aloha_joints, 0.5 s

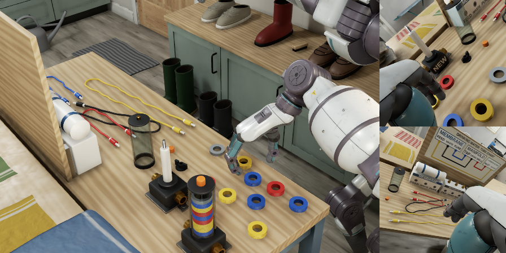R joints 148 86 -60 131 -83 108 -127, 450 -401 344, 0 0 -100, 99 -16 0, 119, tips 21 -14 152, 30 130 154, 6 130 155. L joints 119 38 -78 133 56 -94 80, 599 3 64, 1 0 -100, -99 17 -1, 71, tips 22 -13 153, 30 -103 155, 6 -104 154. Torso joints 316. Camera 1127 786 859, -34 -74 -59, -89 45 -5
[2.080, 0.668, -1.360, 2.326, 0.973, -1.647, 1.402, 0.59, 0.022, -0.013, 0.153, 0.030, -0.103, 0.155, 0.006, -0.104, 0.154, 2.590, 1.505, -1.039, 2.292, -1.448, 1.883, -2.225, 1.00, 0.021, -0.014, 0.152, 0.030, 0.130, 0.154, 0.006, 0.130, 0.155, 0.316]

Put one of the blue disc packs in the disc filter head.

[2.066, 0.670, -1.368, 2.326, 0.955, -1.640, 1.402, 0.49, 0.021, -0.019, 0.153, 0.030, -0.096, 0.155, 0.006, -0.096, 0.155, 2.590, 1.505, -1.039, 2.292, -1.448, 1.883, -2.225, 1.00, 0.021, -0.014, 0.152, 0.030, 0.130, 0.154, 0.006, 0.130, 0.155, 0.316]
